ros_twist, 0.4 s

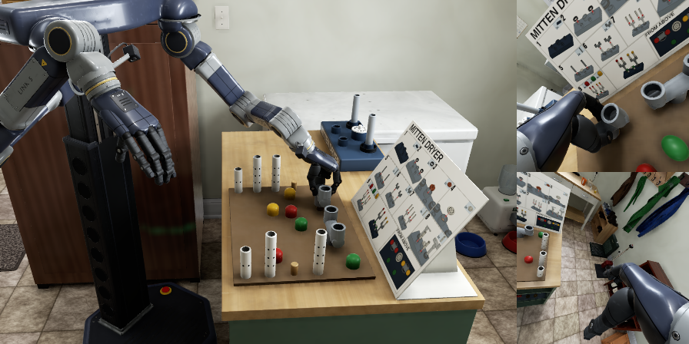R 464 -363 370, 0 0 -100, 100 0 0, 96, tips 15 -12 123, 21 106 124, 4 106 125, -13 107 122, -28 104 102. L 590 183 76, 0 0 -100, -81 -59 0, 24, tips 15 -27 124, 23 -66 125, 6 -66 125, -9 -41 58, -21 -40 52. Base. Camera 1016 -884 756, -45 75 -48, 86 52 1

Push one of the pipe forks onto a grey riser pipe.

right_twist: {linear: {x: 0.000, y: 0.000, z: 0.000}, angular: {x: 0.00, y: 0.00, z: 0.00}}
right_gripper: {position: 0.096}
right_thumb: {thumb_x: 0.000, thumb_y: 0.000, thumb_z: 0.000}
right_index: {index_x: 0.000, index_y: 0.000, index_z: 0.000}
right_middle: {middle_x: 0.000, middle_y: 0.000, middle_z: 0.000}
right_ring: {ring_x: 0.000, ring_y: 0.000, ring_z: 0.000}
right_little: {little_x: 0.000, little_y: 0.000, little_z: 0.000}
left_twist: {linear: {x: -0.004, y: 0.025, z: 0.131}, angular: {x: 0.00, y: 0.00, z: 0.00}}
left_gripper: {position: 0.010}
left_thumb: {thumb_x: 0.000, thumb_y: 0.000, thumb_z: 0.000}
left_index: {index_x: 0.000, index_y: 0.000, index_z: 0.000}
left_middle: {middle_x: 0.000, middle_y: 0.000, middle_z: 0.000}
left_ring: {ring_x: -0.002, ring_y: -0.002, ring_z: -0.002}
left_little: {little_x: -0.001, little_y: -0.003, little_z: -0.003}
cmd_vel: {linear: {x: 0.000, y: 0.000}, angular: {z: 0.000}}
